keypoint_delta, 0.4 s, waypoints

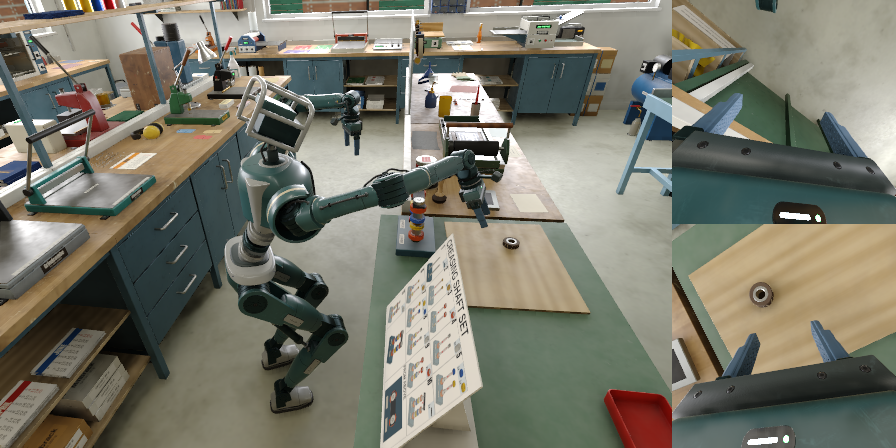R 454 683 1078, 42 89 -18, -40 0 -92, 72. L 44 646 1623, 0 100 0, -31 0 95, 110. Base. Camera 807, -2 54 84, 100 4 0

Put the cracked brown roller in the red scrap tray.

R566581474498480558579482544 L500500500 B500500500
